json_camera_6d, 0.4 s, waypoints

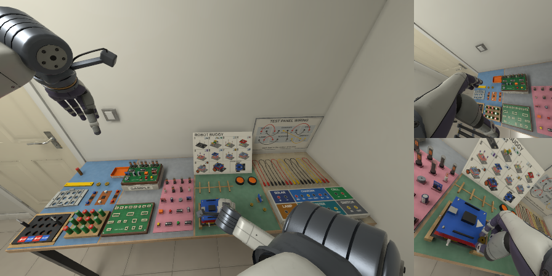R 71 378 674, 0 82 57, 12 -57 81, 3, tips 15 33 124, 16 60 125, 7 44 68, -9 40 60, -20 39 54. L -335 -47 413, 0 82 57, 61 46 -65, 96, tips 15 12 123, 21 -106 124, 4 -106 125, -13 -107 122, -28 -104 102. Base. Camera 787, 0 -82 -57
{"right": {"position": [0.071, 0.378, 0.674], "rotation": [-0.992, -0.071, 0.100, 0.123, -0.567, 0.815], "gripper": 0.003, "thumb": [0.015, 0.033, 0.124], "index": [0.016, 0.060, 0.125], "middle": [0.007, 0.044, 0.068], "ring": [-0.009, 0.040, 0.060], "little": [-0.020, 0.039, 0.054]}, "left": {"position": [-0.335, -0.047, 0.413], "rotation": [0.796, -0.347, 0.496, 0.606, 0.455, -0.653], "gripper": 0.096, "thumb": [0.015, 0.012, 0.123], "index": [0.021, -0.106, 0.124], "middle": [0.004, -0.106, 0.125], "ring": [-0.013, -0.107, 0.122], "little": [-0.028, -0.104, 0.102]}, "base": [0.000, 0.000, 0.000]}

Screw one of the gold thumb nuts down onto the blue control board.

{"right": {"position": [0.072, 0.377, 0.674], "rotation": [-0.968, -0.144, 0.207, 0.252, -0.551, 0.796], "gripper": 0.000, "thumb": [0.017, 0.045, 0.120], "index": [0.018, 0.047, 0.121], "middle": [0.007, 0.044, 0.064], "ring": [-0.010, 0.040, 0.058], "little": [-0.021, 0.040, 0.052]}, "left": {"position": [-0.333, -0.047, 0.412], "rotation": [0.796, -0.347, 0.497, 0.606, 0.457, -0.652], "gripper": 0.096, "thumb": [0.015, 0.012, 0.123], "index": [0.021, -0.106, 0.124], "middle": [0.004, -0.106, 0.125], "ring": [-0.013, -0.107, 0.122], "little": [-0.028, -0.104, 0.102]}, "base": [0.000, 0.000, 0.000]}
